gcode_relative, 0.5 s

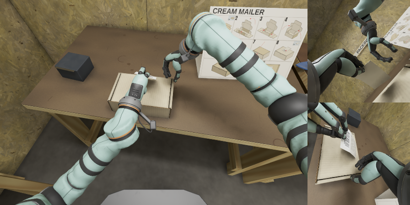R 546 -64 923, -24 -2 -97, 76 62 -19, 25, tips 13 20 104, 18 59 106, 4 58 105. L 512 28 959, 87 -13 -47, -44 21 -87, 0, tips 13 -35 104, 19 -43 105, 4 -44 104. Base. Head 0 45. Camera 165 0 1310, 57 0 -82, 0 -100 0

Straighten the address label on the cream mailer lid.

T1 G91 G1 X0.0 Y-0.4 Z0.5 A0.0 B0.0 C0.0 S25.3
T2 G91 G1 X0.2 Y1.8 Z0.3
